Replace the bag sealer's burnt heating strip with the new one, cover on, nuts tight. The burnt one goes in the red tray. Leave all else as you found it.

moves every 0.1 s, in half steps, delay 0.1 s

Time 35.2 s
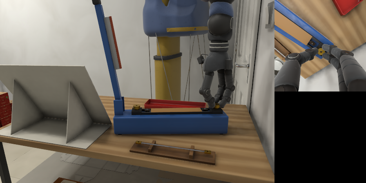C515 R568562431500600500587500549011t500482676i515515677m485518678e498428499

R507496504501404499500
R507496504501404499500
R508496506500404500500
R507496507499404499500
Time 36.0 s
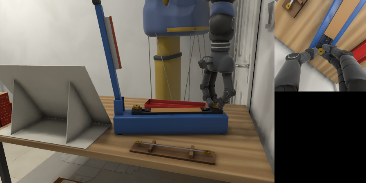C515 R569562430500600500453500588011t500482676i515515677m485517678e498428499

R504496510501404499500
R504496510501404499500
R504496510500404500500
R503496511500410500500
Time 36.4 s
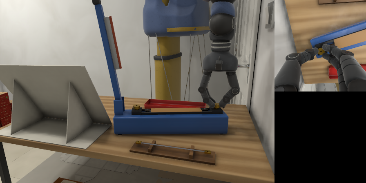C515 R570562431500600500406500534011t500483676i515516677m485518678e498428499

R501496510501422501500t500514494i500490496m500490496
R500496508501448501500t500504498i500496499m500496499
R500496508501472499500t500499500i500501500m500501500
Rt500497500i500501500m500501500
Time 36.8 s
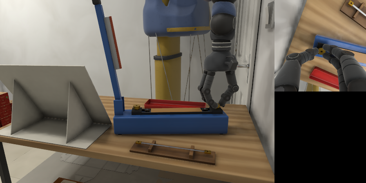C515 R570562431500600500401500486012t500483676i515517678m485519678e498428499

R499498507500498500500t500496500i500502499m500503499
R500498506t500495500i500503499m500504499
Rt500495500i500504500m500505500
Ri500505500m500502500
